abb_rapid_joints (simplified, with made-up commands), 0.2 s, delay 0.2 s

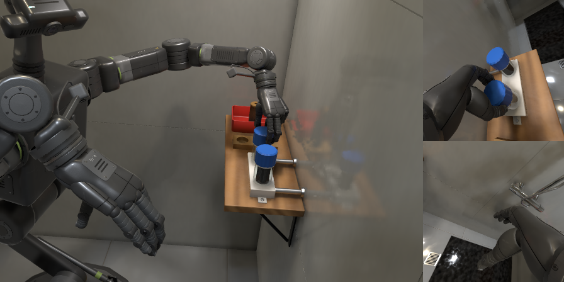R joints 128 77 -75 119 -87 98 -138, 401 -339 276, 0 0 -100, 100 0 0, 96, tips 15 -12 123, 21 106 124, 4 106 125, -13 107 122, -28 104 102. L joints 104 54 -86 76 114 -69 -38, 589 279 122, 0 -1 -100, -52 85 -1, 50, tips 22 -13 125, 22 -81 126, 4 -77 125, -10 -43 55, -22 -42 51. Torso joints 192. Base. Camera 592 -729 688, -14 85 -52, 98 19 6
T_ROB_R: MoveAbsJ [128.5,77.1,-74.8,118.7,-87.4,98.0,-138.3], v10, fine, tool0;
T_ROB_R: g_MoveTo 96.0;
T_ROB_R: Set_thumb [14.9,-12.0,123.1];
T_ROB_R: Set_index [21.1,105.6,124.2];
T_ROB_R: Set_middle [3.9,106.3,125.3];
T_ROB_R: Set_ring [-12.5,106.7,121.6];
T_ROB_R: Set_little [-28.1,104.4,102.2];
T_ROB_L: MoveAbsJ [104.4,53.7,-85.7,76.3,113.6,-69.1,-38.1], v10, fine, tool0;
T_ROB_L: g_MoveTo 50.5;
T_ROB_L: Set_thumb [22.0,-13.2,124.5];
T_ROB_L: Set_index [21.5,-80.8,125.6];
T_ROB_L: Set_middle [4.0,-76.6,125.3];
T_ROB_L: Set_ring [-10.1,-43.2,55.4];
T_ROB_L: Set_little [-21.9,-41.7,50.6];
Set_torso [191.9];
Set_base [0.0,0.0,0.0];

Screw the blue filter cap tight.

T_ROB_R: MoveAbsJ [128.4,77.0,-74.9,118.6,-87.5,97.9,-138.4], v10, fine, tool0;
T_ROB_L: MoveAbsJ [105.0,53.5,-86.2,76.6,113.9,-69.7,-38.2], v20, fine, tool0;
T_ROB_L: g_MoveTo 56.2;
T_ROB_L: Set_thumb [23.5,-9.7,124.7];
T_ROB_L: Set_index [21.4,-84.0,125.6];
T_ROB_L: Set_middle [4.7,-79.2,125.5];
T_ROB_L: Set_ring [-10.4,-42.7,55.5];
T_ROB_L: Set_little [-21.5,-41.7,50.5];
Set_base [-0.1,0.1,0.0];
